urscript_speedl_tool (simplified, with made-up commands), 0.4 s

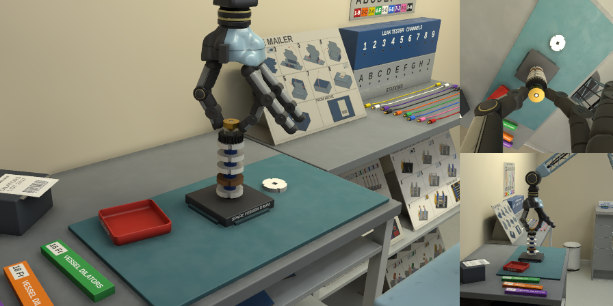R 9 309 920, -1 100 0, 96 1 -29, 28, tips 0 -27 177, 30 124 157, 0 25 179, -30 121 161. Camera 505, 1 38 92, 100 -2 0

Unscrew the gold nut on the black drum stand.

speedl(in_tool([0.000, -0.002, 0.000, 0.00, -0.01, -1.01]), a=5)
rq_move(238)
set_thumb([0.000, 0.037, -0.018])
set_index([0.000, -0.028, 0.023])
set_middle([0.000, -0.060, -0.027])
set_ring([0.000, -0.031, 0.025])
